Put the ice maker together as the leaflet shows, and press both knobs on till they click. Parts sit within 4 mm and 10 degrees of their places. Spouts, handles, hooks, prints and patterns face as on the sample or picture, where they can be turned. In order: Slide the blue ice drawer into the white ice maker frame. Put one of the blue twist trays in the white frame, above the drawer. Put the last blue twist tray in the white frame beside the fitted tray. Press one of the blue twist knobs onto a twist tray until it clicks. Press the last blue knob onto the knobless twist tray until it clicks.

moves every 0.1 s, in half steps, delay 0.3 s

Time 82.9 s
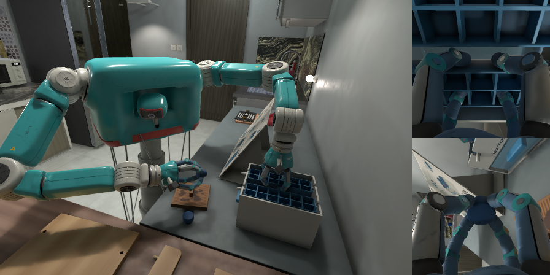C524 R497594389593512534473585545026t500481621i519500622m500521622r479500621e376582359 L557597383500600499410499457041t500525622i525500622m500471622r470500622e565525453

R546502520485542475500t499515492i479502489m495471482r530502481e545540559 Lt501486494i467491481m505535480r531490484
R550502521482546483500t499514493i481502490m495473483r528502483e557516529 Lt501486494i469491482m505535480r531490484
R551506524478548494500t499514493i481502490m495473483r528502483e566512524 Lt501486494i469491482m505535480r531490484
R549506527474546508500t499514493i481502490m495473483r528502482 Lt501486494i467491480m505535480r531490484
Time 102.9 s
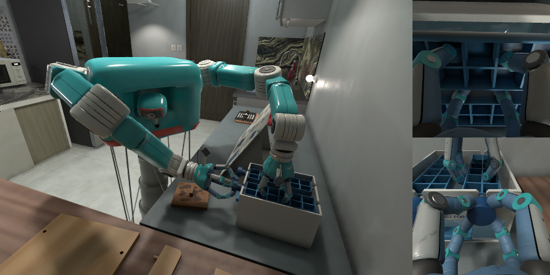C524 R523597379594510467470571436026t500482620i518500620m500522621r478500622e441536363 L553597371500600500410500456039t500529622i531500622m500476621r475500621e556528442

R479498508 L481500509
R479498508e500498500 L481500509
Re502496501 L488500507
hold
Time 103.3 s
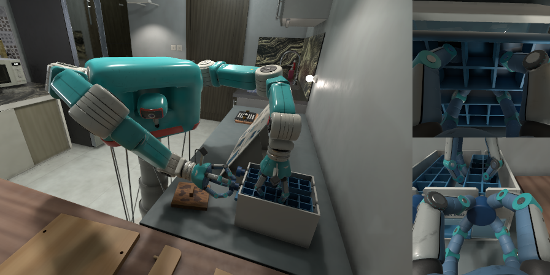C524 R521597380594510467470571436026t500482620i518500620m500522621r478500622e440535362 L551597372501600500410500457039t500529622i531500622m500476621r475500621e557528442

Rt500518490i472500481m500469480r532500479
Rt500519489i471500480m500467479r533500478
Rt500516491i475500485m500473484r528500483 Lt500481491i471500487m500523487r525500486
Rt500506497i491500496m500490496r511500496 Lt500493498i489500498m500509497r509500497
Rt500499500i501500500m500501500r499500500 Lt500501500i501500500m500499500r499500500
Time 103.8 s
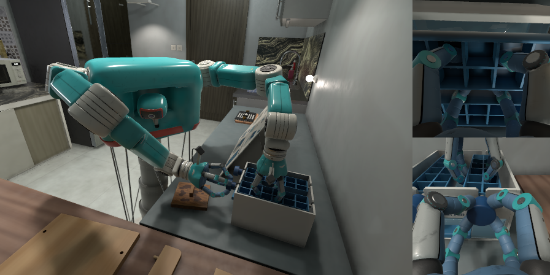C524 R519597380594510467470571436026t500482620i518500620m500522621r478500622e441535362 L549597373501600500410500457039t500529622i531500622m500476621r475500621e557527443

Rt500498500i502500500m500502500r498500500 Lt500502500i502500500m500498500r498500500
Rt500497500i503500500m500503500r497500500 Lt500503500i503500500m500497500r497500500
Rt500497500i503500500m500503500r497500500 Lt500504500i503500500m500496500r496500500
R499496502t500493501i508500501m500505500r495500500 Lt500506501i505500501m500489502r490500501
R499496502t500492502i508500502m500504501r495500500 L499500502t500506501i506500501m500487502
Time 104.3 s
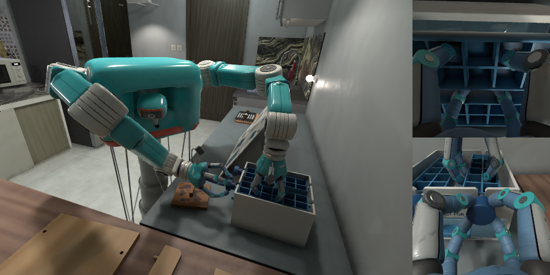C524 R519597380594510467470571436031t500479621i520500621m500524622r476500623e440535362 L549597373500600500410500457044t500532622i534500622m500475621r473500622e557527443

Ri507500502m500504501 Lt500503501i507500502m500486502r493500501
Lm500487501r494500501
R496496503t500498501 L503498504t500499500i506500501m500488500
R480496510 L503484504i506500501m500488500r496500500
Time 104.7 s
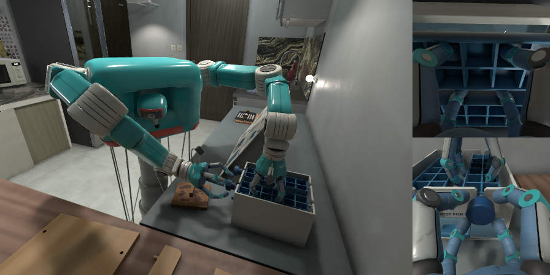C524 R519597380594510467469571436043t500472622i527500622m500529622r471500623e440535362 L548597373500600500409500458056t500538623i536500622m500468623r466500623e557528443

R461492513 L502464505i507500501
R445486500 L503448508i504500500m500490500r499500500e505466509
R438482486 L502440514i497500499m500496500r501500500
R441480470 L505440531i495500499m500504500r502500500
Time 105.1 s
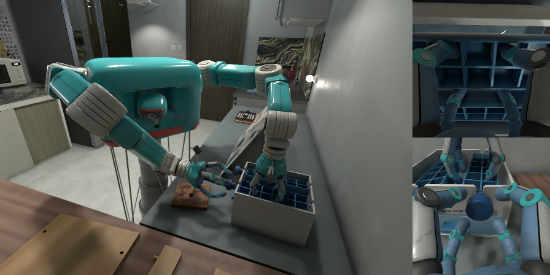C524 R516597381594510467470571436048t500469623i530500623m500530623r470500623e440535362 L548595373500600501409501458063t500537623i540500623m500461623r461500623e557527442

R448478460 L510444549m500507500
R460480468e457482473 L512452554m500507500
R473486478e460498477 L509458546
R485494489e471504482 L504468533
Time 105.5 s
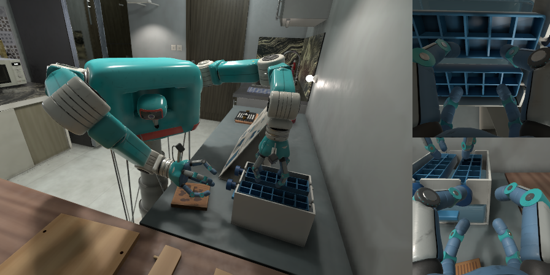C524 R503594376594510467469571436048t500469623i530500623m500530623r470500623e433531356 L550583378500600500409500458067t500537623i539500623m500457623r462500623e560519447

R495498496e491506496 L504478524
L502486514
hold
hold
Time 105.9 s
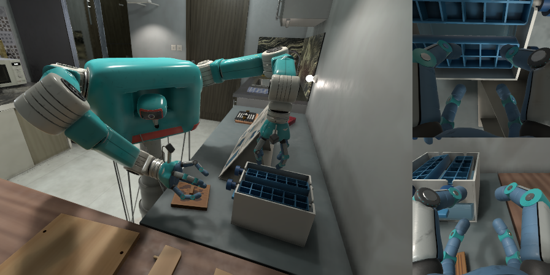C524 R498592372594511467469571437048t500469623i530500623m500530623r470500623e425529351 L551576387500600500409500458062t500537623i538500623m500462623r462500623e565513456

hold
R499496502
hold
hold
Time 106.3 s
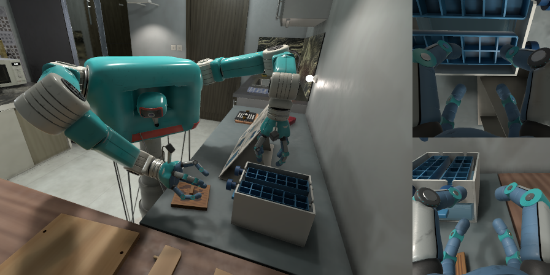C524 R498592372594510467469571436048t500469623i530500623m500530623r470500623e425529351 L552575388500600500409500458062t500537623i538500623m500462623r462500623e566511458

R497496501
hold
R499496502
hold
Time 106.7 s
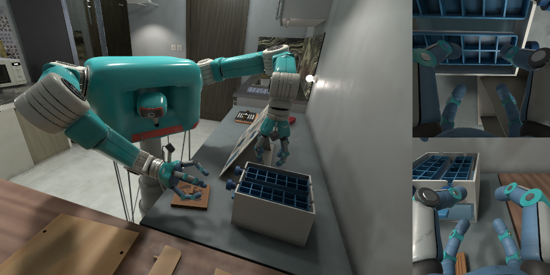C524 R498591372594510467469571436048t500469623i530500623m500530623r470500623e425529351 L552575388500600500409500458062t500537623i538500623m500462623r462500623e566511458

hold
hold
hold
hold
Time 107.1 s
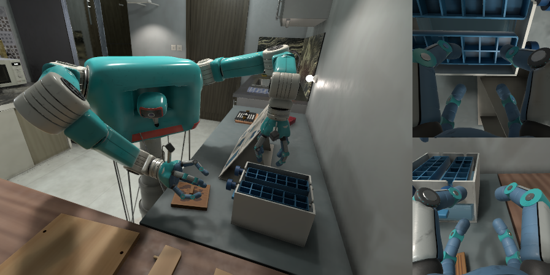C524 R498591372594510467469571436048t500469623i530500623m500530623r470500623e425528351 L552575388500600500409500458062t500537623i538500623m500462623r462500623e566511458

hold
hold
hold
hold
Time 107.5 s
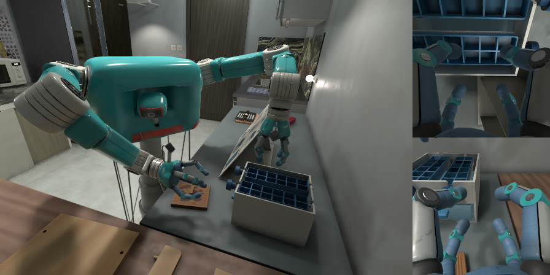C524 R498591372594510467469571436048t500469623i530500623m500530623r470500623e425528351 L552575388500600500409500458062t500537623i538500623m500462623r462500623e566511458

hold
hold
hold
hold
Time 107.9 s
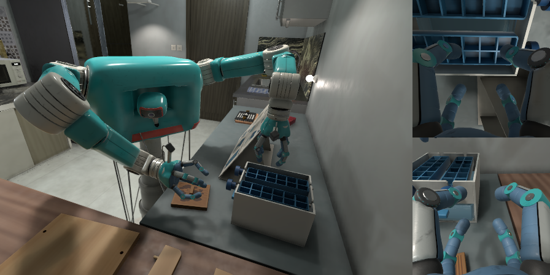C524 R498591372594510467469571436048t500469623i530500623m500530623r470500623e425528351 L552575388500600500409500458062t500537623i538500623m500462623r462500623e566511458

hold
hold
hold
hold
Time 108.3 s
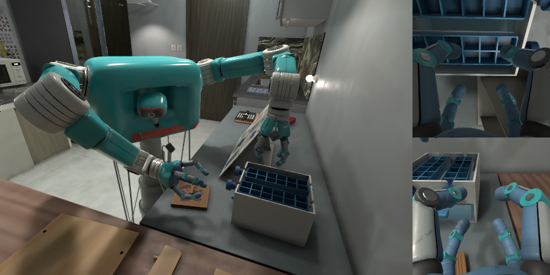C524 R498591372594510467469571436048t500469623i530500623m500530623r470500623e425528351 L552575388500600500409500458062t500537623i538500623m500462623r462500623e566511458

done
